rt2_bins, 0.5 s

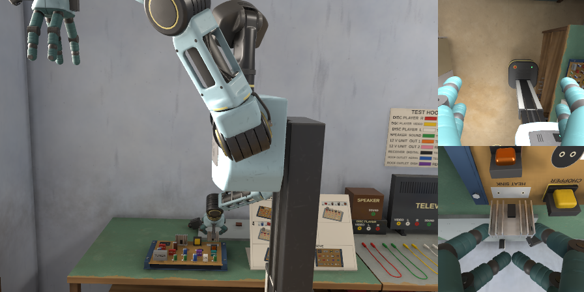R 98 -494 100, -2 -70 -71, 100 -2 0, 44, tips 18 -29 131, 19 31 131, -19 8 126, -19 -8 126. L 460 182 749, 0 0 -100, 0 -100 0, 112, tips 19 66 131, 19 -66 131, -19 -66 131, -19 66 131. Base. Camera 156 962 702, -5 -98 -17, -100 4 3

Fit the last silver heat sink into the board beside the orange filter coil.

0 128 128 128 127 129 128 188 128 128 128 128 128 128 128 128 128 128 128 128 128 128 128 128 128 128 0 128 128 128 128 128 128 128 128 128 128 128 128 128 128 128
